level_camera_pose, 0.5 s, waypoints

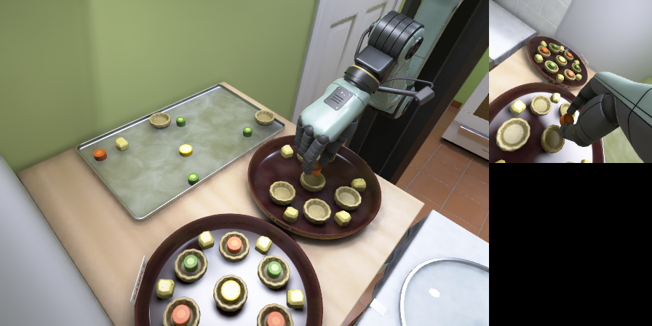R 178 420 420, -4 100 -2, -81 -4 -58, 9, tips 20 38 148, 20 79 150, 8 52 81, -13 49 72. Base. Camera 511, 5 71 70, 100 -7 0
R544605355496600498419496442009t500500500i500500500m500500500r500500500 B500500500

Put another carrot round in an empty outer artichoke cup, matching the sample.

R563608348498600497439497421000t500503499i500497499
